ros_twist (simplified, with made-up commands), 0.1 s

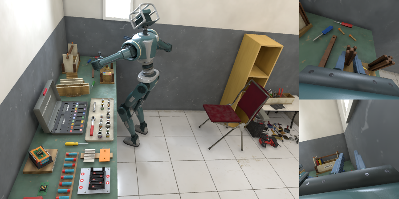R 397 -326 288, 94 29 20, 29 -96 0, 31. L 476 31 86, 46 -72 -53, -84 -54 0, 23. Base. Camera -745 1898 1143, 26 -79 -56, -92 -39 11

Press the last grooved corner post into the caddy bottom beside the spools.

right_twist: {linear: {x: 0.000, y: 0.000, z: 0.000}, angular: {x: 0.00, y: 0.00, z: 0.00}}
right_gripper: {position: 0.031}
left_twist: {linear: {x: 0.000, y: 0.000, z: 0.000}, angular: {x: 0.00, y: 0.00, z: 0.00}}
left_gripper: {position: 0.000}
cmd_vel: {linear: {x: 0.000, y: 0.000}, angular: {z: 0.00}}
